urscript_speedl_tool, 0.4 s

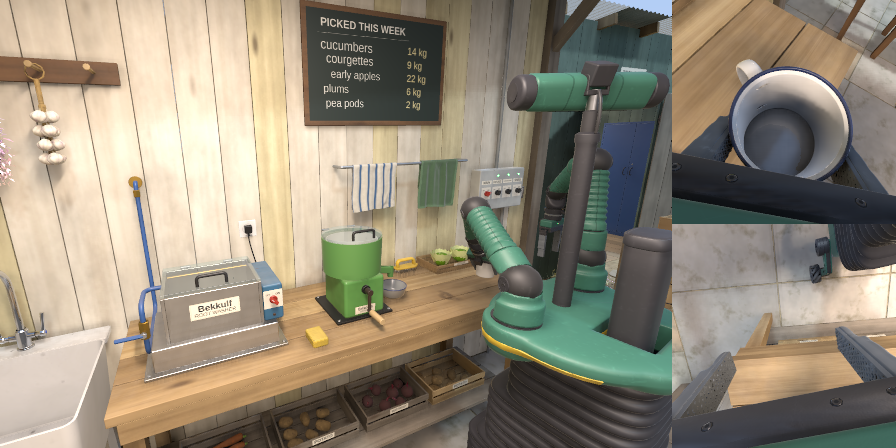R 914 494 1396, 0 100 0, -84 0 -54, 110. L 699 616 1501, 45 77 46, 71 1 -70, 81. Base. Camera 1643, 0 25 97, 100 2 0

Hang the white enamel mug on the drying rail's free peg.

speedl(in_tool([0.000, 0.000, 0.000, 0.00, 0.00, 0.00]), a=5) # right
rq_move(0) # right
speedl(in_tool([0.056, -0.015, -0.173, 0.00, 0.00, 0.00]), a=5) # left
rq_move(91) # left
set_base([0.000, 0.000, 0.000])
